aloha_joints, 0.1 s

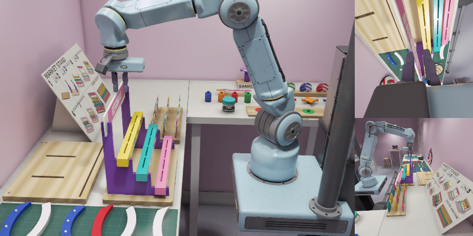R joints -33 21 -36 87 -14 89 59, 543 65 1110, 1 0 -100, -100 -1 -1, 16. Torso joints 466. Base. Camera 308 1057 1498, 6 -90 -44, -100 -6 0
[-0.581, 0.364, -0.624, 1.526, -0.238, 1.561, 1.037, 0.22, 0.466, 0.000, 0.000, 0.000]

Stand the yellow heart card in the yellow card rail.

[-0.580, 0.266, -0.641, 1.641, -0.263, 1.526, 1.023, 0.22, 0.466, 0.000, 0.000, 0.000]
